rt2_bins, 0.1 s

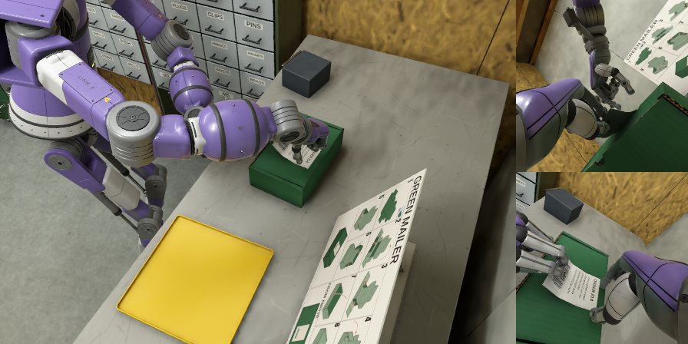R 592 -266 119, -1 0 -100, 71 71 0, 24, tips 15 19 124, 15 74 125, 6 43 74, -10 40 66. L 533 -197 106, 86 -5 -51, -47 32 -82, 0, tips 15 -43 124, 24 -53 125, 6 -54 125, -10 -43 56. Base. Camera 478 -971 914, -1 64 -77, 100 -4 -5

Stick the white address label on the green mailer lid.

0 130 132 124 128 128 128 190 128 128 128 128 128 128 128 128 128 128 128 128 128 128 128 128 128 128 255 128 128 128 128 128 128 128 128 128 128 128 128 128 128 128
